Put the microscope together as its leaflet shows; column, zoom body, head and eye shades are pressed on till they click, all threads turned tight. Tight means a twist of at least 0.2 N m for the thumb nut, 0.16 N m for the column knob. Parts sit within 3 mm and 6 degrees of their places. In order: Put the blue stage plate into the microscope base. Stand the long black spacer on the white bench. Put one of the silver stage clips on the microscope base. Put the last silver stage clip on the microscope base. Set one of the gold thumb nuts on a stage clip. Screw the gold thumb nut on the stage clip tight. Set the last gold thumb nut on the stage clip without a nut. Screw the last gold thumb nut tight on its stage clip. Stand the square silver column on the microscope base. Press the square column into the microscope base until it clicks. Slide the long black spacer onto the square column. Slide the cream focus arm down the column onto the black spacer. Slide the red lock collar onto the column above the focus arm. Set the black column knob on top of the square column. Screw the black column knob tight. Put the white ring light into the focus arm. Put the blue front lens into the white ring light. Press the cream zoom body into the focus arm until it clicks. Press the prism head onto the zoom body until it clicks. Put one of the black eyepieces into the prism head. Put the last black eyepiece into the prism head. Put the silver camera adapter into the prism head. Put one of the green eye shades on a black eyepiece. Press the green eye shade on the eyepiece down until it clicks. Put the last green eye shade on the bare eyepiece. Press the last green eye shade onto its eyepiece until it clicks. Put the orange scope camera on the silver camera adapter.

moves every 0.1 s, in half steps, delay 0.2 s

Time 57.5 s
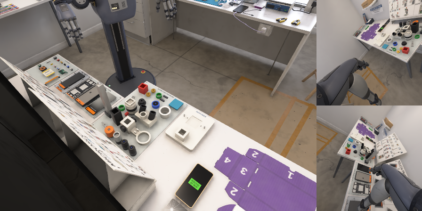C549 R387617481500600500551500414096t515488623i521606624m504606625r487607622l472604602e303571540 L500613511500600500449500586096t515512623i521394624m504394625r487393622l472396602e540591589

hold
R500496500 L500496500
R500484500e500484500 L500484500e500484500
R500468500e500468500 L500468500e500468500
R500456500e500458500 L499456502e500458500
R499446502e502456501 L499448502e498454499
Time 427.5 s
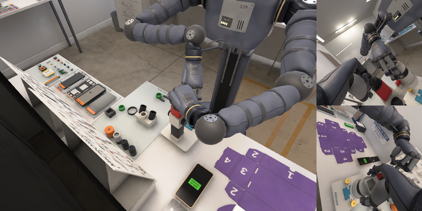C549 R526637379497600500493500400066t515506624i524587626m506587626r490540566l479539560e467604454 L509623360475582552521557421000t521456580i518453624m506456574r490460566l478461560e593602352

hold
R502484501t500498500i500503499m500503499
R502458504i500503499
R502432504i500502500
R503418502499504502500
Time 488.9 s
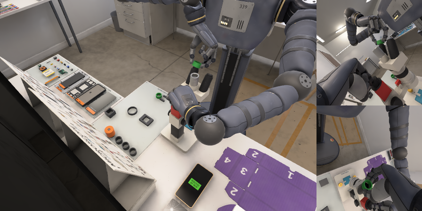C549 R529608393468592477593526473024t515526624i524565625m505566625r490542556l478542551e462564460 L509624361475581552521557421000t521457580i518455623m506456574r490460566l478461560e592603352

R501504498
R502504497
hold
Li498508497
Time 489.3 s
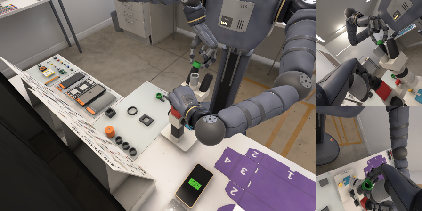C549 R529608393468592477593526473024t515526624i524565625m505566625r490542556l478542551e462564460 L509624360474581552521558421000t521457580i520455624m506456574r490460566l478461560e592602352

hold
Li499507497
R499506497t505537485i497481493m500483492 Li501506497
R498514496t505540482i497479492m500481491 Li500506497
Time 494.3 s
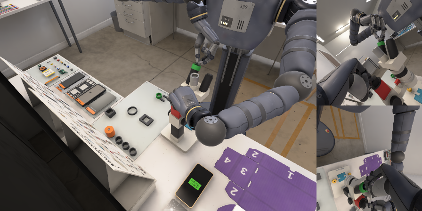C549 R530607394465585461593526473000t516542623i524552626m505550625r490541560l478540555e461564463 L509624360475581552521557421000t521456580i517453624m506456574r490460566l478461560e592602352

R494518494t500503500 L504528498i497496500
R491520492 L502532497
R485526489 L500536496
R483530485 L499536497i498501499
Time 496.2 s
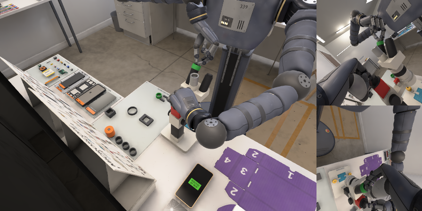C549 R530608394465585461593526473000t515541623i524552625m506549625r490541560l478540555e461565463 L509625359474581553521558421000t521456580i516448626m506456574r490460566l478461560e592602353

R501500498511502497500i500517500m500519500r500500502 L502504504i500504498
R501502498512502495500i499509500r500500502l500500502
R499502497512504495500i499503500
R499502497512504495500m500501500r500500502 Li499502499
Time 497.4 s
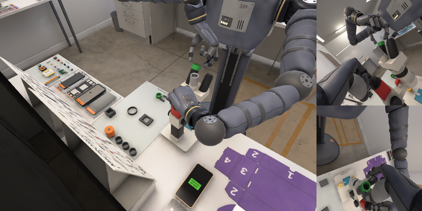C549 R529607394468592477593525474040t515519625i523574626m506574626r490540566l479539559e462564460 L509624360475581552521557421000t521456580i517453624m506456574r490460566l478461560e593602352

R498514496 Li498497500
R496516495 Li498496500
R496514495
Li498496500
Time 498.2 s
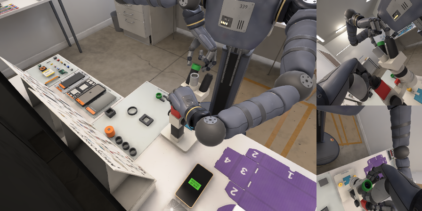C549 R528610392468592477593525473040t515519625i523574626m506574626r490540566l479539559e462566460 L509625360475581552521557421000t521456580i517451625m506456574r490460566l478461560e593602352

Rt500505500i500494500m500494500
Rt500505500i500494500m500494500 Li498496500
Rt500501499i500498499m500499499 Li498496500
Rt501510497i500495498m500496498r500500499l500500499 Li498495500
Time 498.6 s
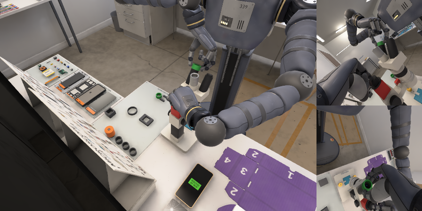C549 R528610392468592477593525474029t515524625i523567626m506568626r490540566l479539559e462566460 L509625360475581552521557421000t521456580i517450625m506456574r490460566l478461560e593602352

Rt502519494i499492497m500493496r500500497l500500497
Rt502525493i499489497m500489496l501500497
Rt502523493r500500497
Rr500500497l501501498
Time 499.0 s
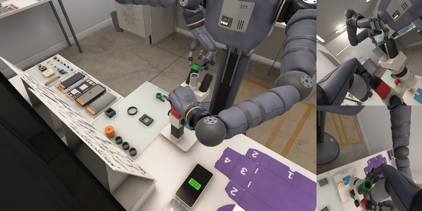C549 R528610392468592477593526474026t515525624i524566625m506566625r490540565l479539558e462566460 L509625360475581552521557421000t521456580i517450625m506456574r490460566l478461560e593602352

Ri498488497l501500498
Rr500500497l500500498
R504498505l500500498
R506492506r500501497l500500498
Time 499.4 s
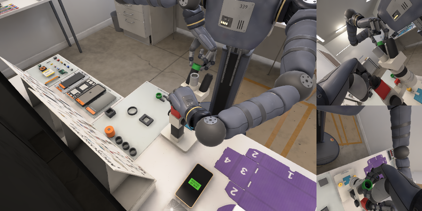C549 R528610392468592477593526474025t515526624i525566625m506566625r490540561l479540555e462566460 L509625360475581552521557421000t521456580i517450625m506456574r490460566l478461560e593602352

R505490507
R505492507r500501498l500501498
R504496505
hold
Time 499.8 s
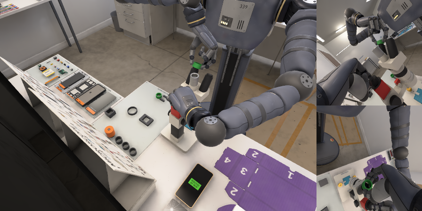C549 R529609393468592477593526474024t515526624i525565626m506566625r490541558l479540553e462565460 L509625360475581552521557421000t521456580i517450625m506456574r490460566l478461560e593602352

Rt503522494i497488496r500501499l500501499
hold
hold
Rt503522493r499501499
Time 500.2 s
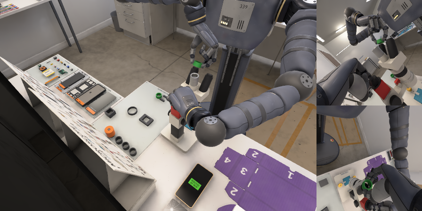C549 R529608393468592477593526474025t515526624i524565626m506566625r490541557l478541551e462564460 L509625360475581552521557421000t521456580i517450625m506456574r490460566l478461560e593602352

hold
R502500504
hold
hold
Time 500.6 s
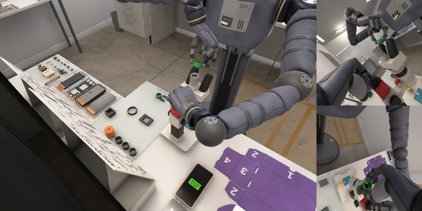C549 R529608393468592477593526474025t515526624i523565625m506566625r490542556l478541551e462564460 L509625360475581552521557421000t521456580i517450625m506456574r490460566l478461560e593602352

hold
R497510498t504533488i498483494m499485494
R492518493t505539483i497479492m499482492
R494516494t505541481i497478491m499480491
Rt504532488i498483494m500485494
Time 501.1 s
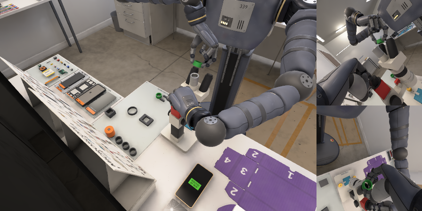C549 R529608393468592477593526474024t516526624i523565625m506566625r490542556l478541551e462565460 L509625360475581552521557421000t521456580i517450625m506456574r490460566l478461560e593602352

Rt501511497i500494498m501495498
Rt500499500i500501500m501501500
Rt500498500i500502500m500502500
Rt500497500i499503500m500503500
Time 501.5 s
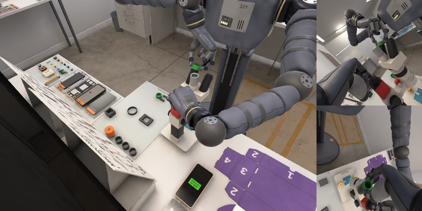C549 R528610392468592477593526473024t516526624i524565625m505566625r490542556l478541551e462566460 L509625360475581552521557421000t521456580i517450625m506456574r490460566l478461560e593602352

Rt500497500i500504500m500504500
Rt500495500i500506500m500506500r500500503l500499504
Rt500497500m500504500r500499504l500499503
Rt500499500r500498507l501498505
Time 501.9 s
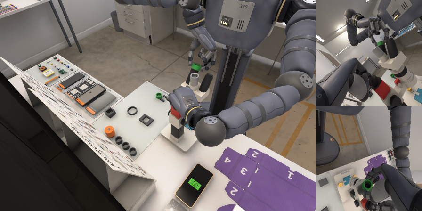C549 R528610392468592477593526473031t515523624i524569625m506569625r490542556l478541551e462566460 L509625360475581552521557421000t521456580i517450625m506456574r490460566l478461560e593602352

Rm501500500r500499504l500500503
R503500502r500500504l500500503
R506492506r500500502l500500503
R510482511497500501500t500505500i500495500m500496500r500499503l501499503
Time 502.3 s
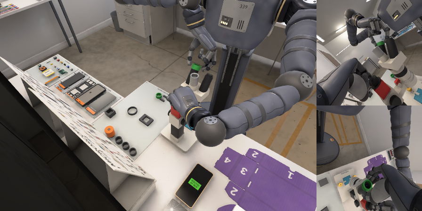C549 R528610392468592477593526474038t515520624i524574626m506573625r490541562l478540556e462566460 L509625360475581552521557421000t521456580i517450625m506456574r490460566l478461560e593602352

R510484511491498504500t500512500i500488500m500488500
R508492510484496507500t500510498i499495499m500495499r500500501l501500500
R508500507480494507500t500501500i500497500m500498500r500500501l501500500e494500515
R505504503481494505500t500502500i500496500m500497500
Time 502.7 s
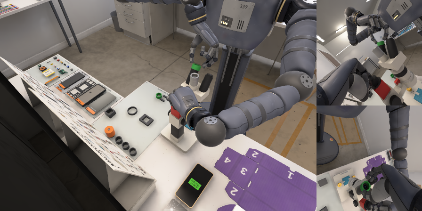C549 R529607394467591474593526473029t515525624i524569626m506568625r490540565l478539559e462564460 L509625360475581552521557421000t521456580i517450625m506456574r490460566l478461560e593602352

R502504504488496505500t500500501i500496500
Rt500503500i500496500
Rt500508498i499495499m500496499r500500499
Rt502521493i498489497m499490496r500500497l500500498
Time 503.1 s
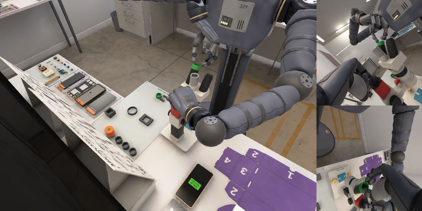C549 R530607394465585462593526474018t515530624i524563625m506563625r490540566l479539559e461564463 L509625360475581552521557421000t521456580i517450625m506456574r490460566l478461560e593602352

R502502501t500503500i500495500m500495500r501500500l500500501
Rt499497502r500500501l500500501
Rt499494503i501499501m500499502
Rt499500502i500496501m500496501
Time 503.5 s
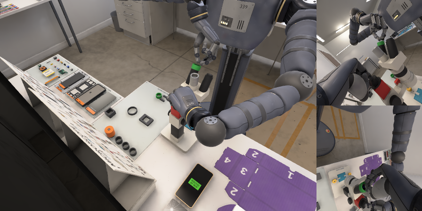C549 R530607394465585461593527474000t516543621i522555624m506555623r490540564l479539558e461563463 L509625360475581552521557421000t521456580i517450625m506456574r490460566l478461560e593602352

Rt500503500i500496500
Rt500504500i500496500m500496500
Rt500505500
hold
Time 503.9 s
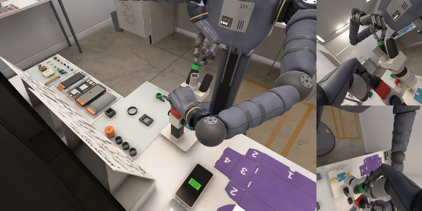C549 R530607394465585462593527474000t515538624i523553626m506553626r490540566l479539560e461564463 L509625360475581552521557421000t521456580i517450625m506456574r490460566l478461560e593602352

Rt501507497i499495498m500495498l500500499
Rt502520491i497489495m499490494r500500498l500500498
Rt503524488i496488494m499488493r500500497l501500497
Rt502518493i497492497m499492496r500500497l501501497
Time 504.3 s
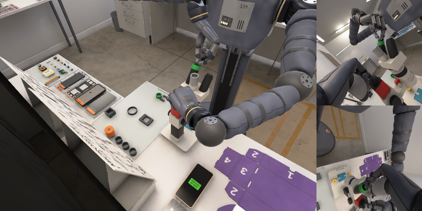C549 R530607394465585462593527474000t515542624i524550625m506550625r490540566l479539559e461564463 L509625360475581552521557421000t521456580i517450625m506456574r490460566l478461560e593602352

Rt502508497i499496498m501497498r500500497
R502504501t501500500i502499500m502501501r500500497l501500498 L502506504
R500506500r500500497l500500498 L502510504
R498512496l500500498 L502516501
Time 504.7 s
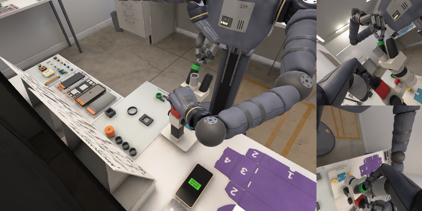C549 R530607394465585462593527474000t515543623i523550625m506549625r490540562l479540556e461564463 L509625360475581552521557421000t521456580i517450625m506456574r490460566l478461560e593602352

R494518494r500501499l500501499 L504526498
R491526492t500502499r500502500 L502530497
R485530486500502500500 L501534498
R481534484l500500501 L500534500
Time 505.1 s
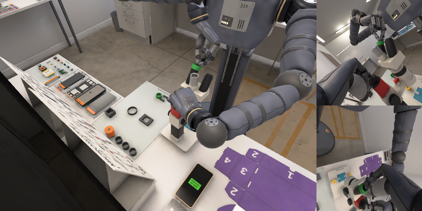C549 R531608393465585461593526474000t515541624i524549625m506549624r490540560l479540554e461564462 L510625359474581552521558421000t521456580i516446626m506456574r490460566l478461560e592602353

R476538481
Rm500502501
R473536482t501505498
Ri502505502 Li499502499
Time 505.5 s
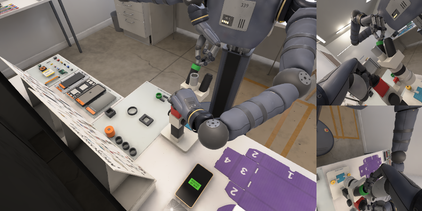C549 R531609393466585460593525474000t514538624i522545624m505546623r490542560l478541555e461566462 L510626359473581552521558421000t521456580i516444627m506456574r490460566l478461560e591602353

Rt501505499i502506502m500503502 Li500503499
Rt501505499 Li500506498
Li500504498
R473532482t500504498 Li500505498
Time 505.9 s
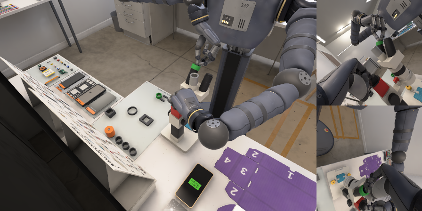C549 R531609393465585460593525473000t513538624i522544623m505546623r490542560l478541555e461566462 L510626359473581552521558421000t521456580i516444627m506456574r490460566l478461560e591602353

R479522488i503507502 L497530501i500505498
R485510494 L498526503i500506498
R492500498m500503502 L497520505
R496492502t500502499 L498514508i501507497
R498492503503500499500t499496501i501509503m500508502r500499501l500499501 L498508511i501508497
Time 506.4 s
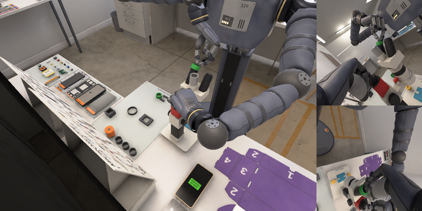C549 R531609393465585461593526473000t514539623i524547623m505547623r490542560l478541555e461565462 L510625359473581553520558421000t521456580i516445626m506456574r490460566l478461560e591602353

R501492503504500498500t499484501i501517502m501518501r500498503l500500502 L499504509i501508497
R502496501508502498500t499478501i500522500m500524500r500498504l500500502 L500504507
R500498500511504497500t500482500i500518499l500500502 L502504504
R499500497512504495500t501491500i499510499m500510500r500500502l500500502
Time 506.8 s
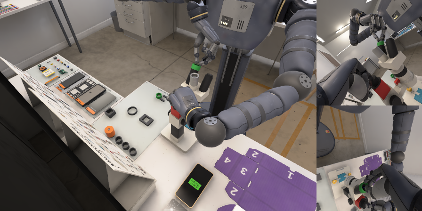C549 R530607394465586463593526473007t513535624i525558626m505557626r490541561l478540556e461564462 L509625360475581553521558421000t521456580i517451625m506456574r490460566l478461560e592603352

R497502498512502495500r500500502
R498502499512502495500m501500500r500501502l501499502 Li500501499
R498502499512504495500i499500500e502502492 Li500500499
hold
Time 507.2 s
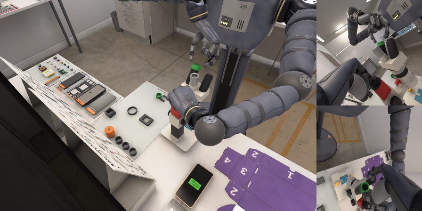C549 R530606394467590471593526474042t514518624i525575625m506575626r490540565l478540558e462564461 L509624360475581552521557421000t521456580i517453624m506456574r490460566l478461560e592602352

R500504500t501501500 Li499499500
R500506500502500501500i500499500 Li499499500
R500506500 Li499498500
R501506498
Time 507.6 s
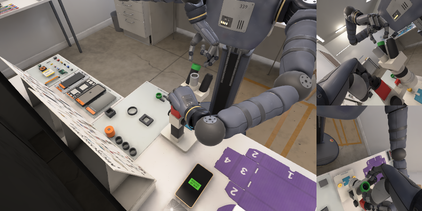C549 R530606394468592476593525473042t514518624i524575625m506575625r490540566l479539560e462563460 L509625360475581552521557421000t521456580i517452624m506456574r490460566l478461560e592602352

R501508498 Li499497500
R498510499 Li499497500
R497512498 Li499497500
R496514495 Li499497500
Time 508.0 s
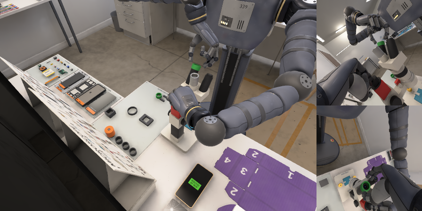C549 R529607394468592477593526474041t515519624i524574625m506575625r490540566l479539560e462564460 L509625360475581552521557421000t521456580i517451625m506456574r490460566l478461560e592602352

R498514496 Li499497500
Li499496500
R500504500
Rt500503501i500496500m500496500
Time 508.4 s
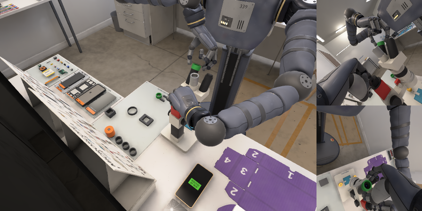C549 R528610393468592477593526473041t515519624i524574625m506575625r490540566l479539560e462565460 L509625360475581552521557421000t521456580i517451625m506456574r490460566l478461560e592602352

Rt500504501i500495500m500495500 Li499496500
Rt500504500i500495500m500495500
Rt500505500i500495500m500495500
Rt500505500i500495500m500495500 Li499496501
